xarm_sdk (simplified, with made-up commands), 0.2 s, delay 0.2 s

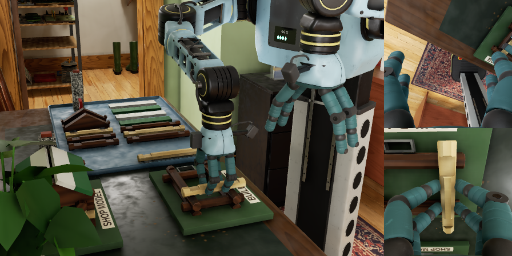R 490 48 70, 0 0 -100, 45 89 0, 14, tips 19 -15 130, 19 15 130, -19 15 130, -19 -15 130. L 508 264 254, 0 0 -100, 0 -100 0, 112, tips 19 66 131, 19 -66 131, -19 -66 131, -19 66 131. Base. Camera 1165 617 527, -68 -64 -35, -69 72 1
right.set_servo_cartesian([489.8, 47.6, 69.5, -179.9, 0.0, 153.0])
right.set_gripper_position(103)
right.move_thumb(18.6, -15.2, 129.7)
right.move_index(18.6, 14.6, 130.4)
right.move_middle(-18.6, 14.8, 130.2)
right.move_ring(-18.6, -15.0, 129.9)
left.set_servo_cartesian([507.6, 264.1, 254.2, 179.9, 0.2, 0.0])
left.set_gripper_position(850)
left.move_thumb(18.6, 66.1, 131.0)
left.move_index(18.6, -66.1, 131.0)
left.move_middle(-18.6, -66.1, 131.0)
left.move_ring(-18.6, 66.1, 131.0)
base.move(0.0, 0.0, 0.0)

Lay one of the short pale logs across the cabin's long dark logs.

right.set_servo_cartesian([489.4, 45.7, 70.0, -180.0, 0.0, 153.0])
right.set_gripper_position(3)
right.move_thumb(18.6, -1.2, 123.7)
right.move_index(18.6, -9.4, 118.4)
right.move_middle(-18.6, -7.8, 118.8)
right.move_ring(-18.6, 7.4, 118.8)
left.set_servo_cartesian([507.5, 264.1, 254.3, 179.9, 0.2, 0.0])
